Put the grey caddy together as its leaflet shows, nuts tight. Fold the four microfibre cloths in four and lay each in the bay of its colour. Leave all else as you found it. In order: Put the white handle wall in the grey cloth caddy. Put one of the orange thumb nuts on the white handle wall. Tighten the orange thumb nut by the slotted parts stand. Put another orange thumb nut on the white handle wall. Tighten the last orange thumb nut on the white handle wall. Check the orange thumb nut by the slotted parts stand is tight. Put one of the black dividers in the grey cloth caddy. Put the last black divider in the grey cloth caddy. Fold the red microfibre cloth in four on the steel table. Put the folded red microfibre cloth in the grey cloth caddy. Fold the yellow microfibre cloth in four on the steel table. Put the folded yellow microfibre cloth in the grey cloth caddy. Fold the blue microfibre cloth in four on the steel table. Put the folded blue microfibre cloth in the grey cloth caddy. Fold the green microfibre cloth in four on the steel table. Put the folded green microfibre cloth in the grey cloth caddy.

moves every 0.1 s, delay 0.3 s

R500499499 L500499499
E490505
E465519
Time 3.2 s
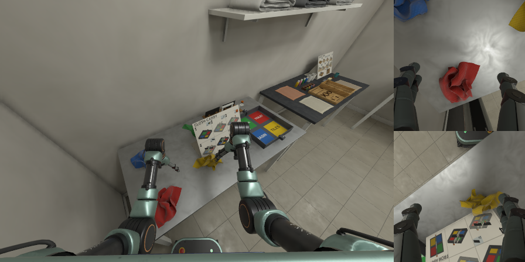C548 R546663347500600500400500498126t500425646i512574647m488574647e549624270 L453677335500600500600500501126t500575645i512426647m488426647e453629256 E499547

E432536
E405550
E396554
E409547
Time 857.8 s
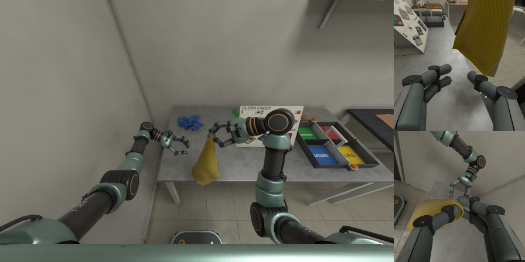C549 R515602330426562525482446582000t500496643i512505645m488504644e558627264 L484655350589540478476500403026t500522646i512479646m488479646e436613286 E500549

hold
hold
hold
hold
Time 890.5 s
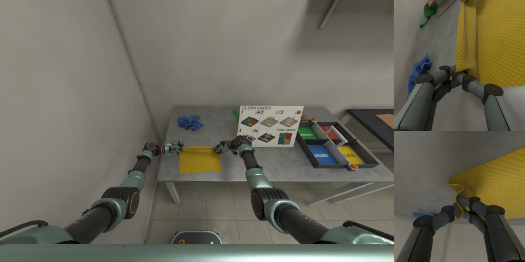C549 R533690374453579540453516413000t500496643i512505645m488504644e560622274 L473689374567555549500566425000t500501642i512495646m488497645e437621274 E500549

hold
hold
Ri500488494
Rt500509496i500492497m500493497 Lt500492495i500509495m500508496
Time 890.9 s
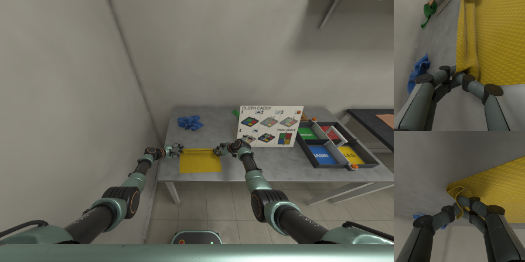C549 R533693373453578541452517414000t500496643i512505645m488504644e560622272 L473693374566554552500570428000t500501642i512495646m488497645e437621274 E500549

Rt500499500i500499500m500501500 Lt500503501i500500499m500499500
Rt500492503i500505502m500506502 Lt500510503i500494501m500492502
Rt500491503i500506501m500507502 Lt500511503i500493501
Rt500492503m500506502 Lt500511503i500494501m500494501
Rt500497501m500503501 Lt500505501i500497500
Ri500501500m500501500 Lt500501500i500499500
Rt500498499i500503500m500503500 Lt500502500i500498500m500496500
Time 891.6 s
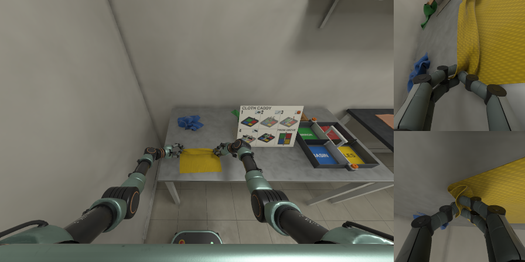C549 R533693373454578541452517414003t500489645i512510646m488510646e560622272 L472693374566554552500570428002t500510645i512490647m488491647e437621274 E500549

L500498499
R500498499 L500497499
Rt500499500
Rt500496500i500503500m500503500 Lt500503500i500496500m500497500
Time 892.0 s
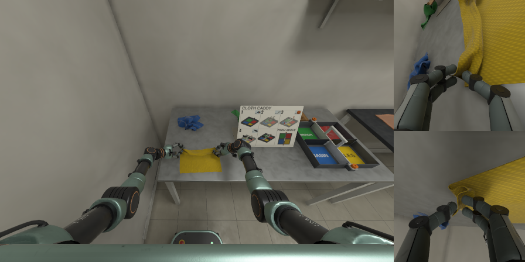C549 R533693373454578541452517414010t500486645i512513646m488513647e560622273 L472693374567554552500570428010t500514646i512487647m488487647e437621274 E500549

Li500497500m500497500
R500498499
hold
hold
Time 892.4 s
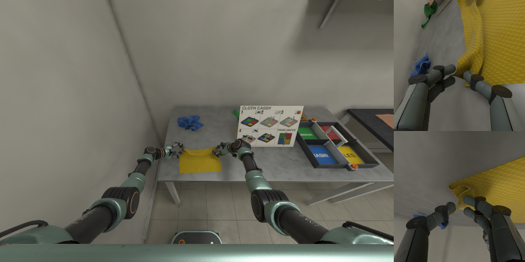C549 R533693373454578542452517414016t500483645i512516646m488516647e560622273 L472692374567554552500570428015t500517646i512484647m488484647e437621274 E500549

hold
R506496497t500498500i500502500m500502500 L494496497t500502500i500497500m500498500
R512493495 L488494495
R516490492500500501500i500502500m500502500 L484490492t500502500i500498500m500498500
R515486490 L485486491
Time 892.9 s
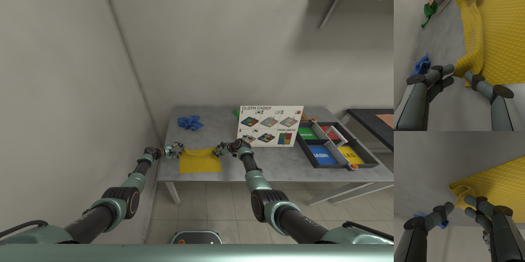C549 R534692373454578541452517414018t500481645i512517646m488517647e560623272 L472692374567554552500570428018t500518646i512483647m488483647e436621274 E500549

R512481489 L489482489
R507479488 L493479488
R503480489 L497481489
R502485491 L498485491
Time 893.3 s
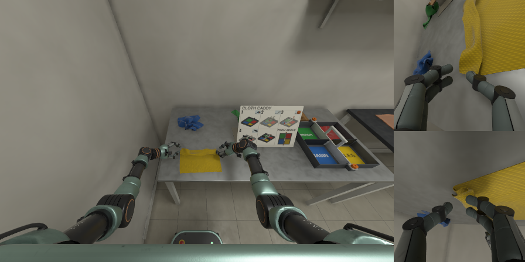C549 R539688370453578541452517414022t500480645i512519647m488519647e564624269 L466688371566554552500570428022t500520646i512481647m488481647e433624269 E500549

R501491495 L499491495
hold
hold
hold
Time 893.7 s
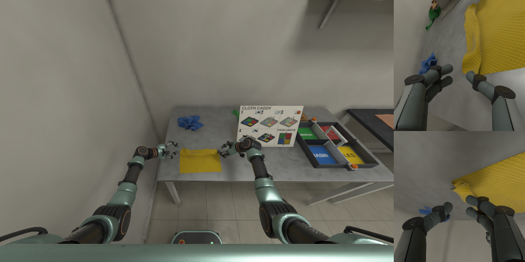C549 R541681367453578541452517414022t500480645i512519647m488519647e566627263 L465681368566554552500570428022t500520646i512481647m488481647e431627261 E500549

R500499499497504502500t500496500i500505500m500505500 Lt500504500i500496500m500496500
R500499498495508504500t500495500 L501499498499500500500t500505500i500495500m500495500
R499500497492511506500 L501500497498500500500
R499500496491513507500 L502500496497500500500
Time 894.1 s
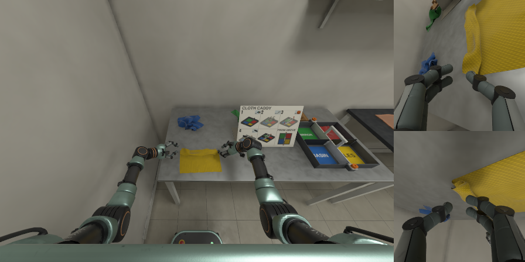C549 R541681366453578541450515415023t500479645i512520647m488520647e566627263 L465681367567554552500570428023t500521646i512481647m488481647e431627261 E500549

R499500497490514507500 L502500496497500501500
R499500497489515507500 L502500496497500501500
R499499497489515507500 L501500496497499501500
R499499497490515508500 L501500496497499500500
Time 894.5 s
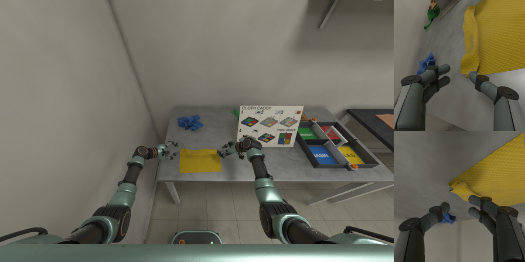C549 R540681366453579540437502422031t500475645i512524647m488524647e566627263 L465682367566555550500567426031t500525646i512476647m488476647e431627261 E500549

R499499497490514508500 L501500496497500500500
R499500496490514507500 L502500497497500500500
R499500497490514507500 L502499497497500501500
R499500497490515507500 L502499497497500501500
